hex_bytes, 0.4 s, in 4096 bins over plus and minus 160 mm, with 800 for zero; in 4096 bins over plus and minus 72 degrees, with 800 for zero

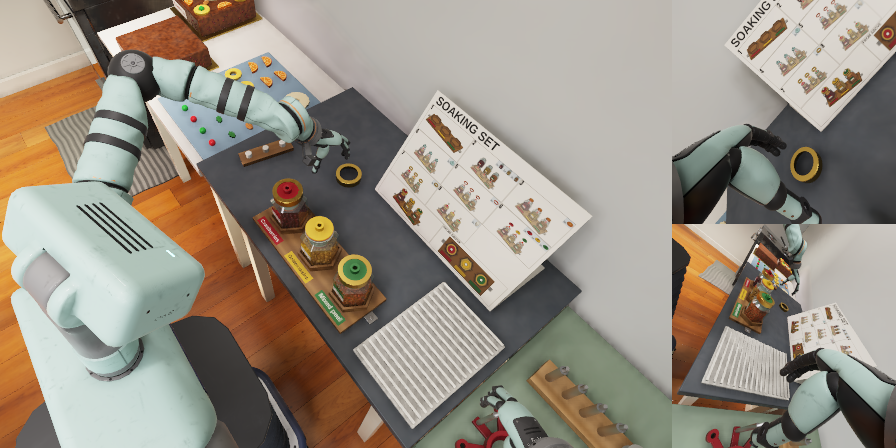R 256 692 78, 0 100 0, -9 0 100, 67, tips 13 0 104, 20 79 106, 6 79 106. L 4 782 679, 0 100 -1, -82 0 -57, 77, tips 13 5 105, 20 -84 105, 5 -84 105. Base. Camera 1745, 2 84 54, 100 -2 0

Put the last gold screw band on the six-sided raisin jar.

7FB7FF8038008008002C18008008008008008008008008007BE66A98680680363E0AB800800800800800800800800800800800800
